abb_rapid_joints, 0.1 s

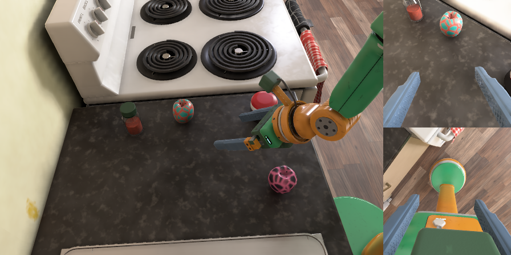R joints 155 0 -99 74 -26 101 -105, 227 28 324, 0 0 -100, 0 -100 0, 80. L joints -12 135 -66 124 -69 -38 8, 306 440 85, 72 16 -68, 20 -98 -2, 80. Torso joints 841. Camera 38 718 580, 52 -35 -78, -63 -78 -8
T_ROB_R: MoveAbsJ [154.7,0.1,-98.8,74.2,-25.5,100.5,-104.8], vmax, fine, tool0;
T_ROB_R: g_MoveTo 80.0;
T_ROB_L: MoveAbsJ [-11.6,135.0,-66.4,124.1,-68.5,-38.4,8.4], vmax, fine, tool0;
T_ROB_L: g_MoveTo 79.8;
Set_torso [841.5];

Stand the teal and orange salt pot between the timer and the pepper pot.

T_ROB_R: MoveAbsJ [154.6,0.2,-98.9,74.3,-25.5,100.5,-104.8], vmax, fine, tool0;
T_ROB_L: MoveAbsJ [-18.4,135.7,-48.0,116.3,-57.2,-24.1,9.6], vmax, fine, tool0;
